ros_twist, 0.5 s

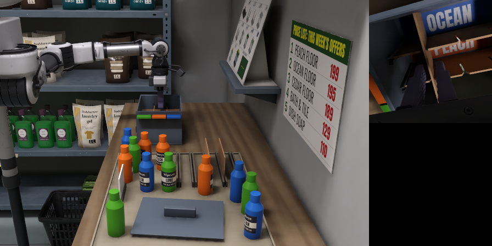R 618 459 113, 1 1 -100, -1 -100 -1, 16. Base. Camera 668 -1063 587, 3 94 -34, 100 -3 1

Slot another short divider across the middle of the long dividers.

twist: {linear: {x: 0.060, y: -0.151, z: 0.091}, angular: {x: -0.01, y: 0.01, z: -0.60}}
gripper: {position: 0.022}
cmd_vel: {linear: {x: 0.000, y: 0.000}, angular: {z: 0.000}}
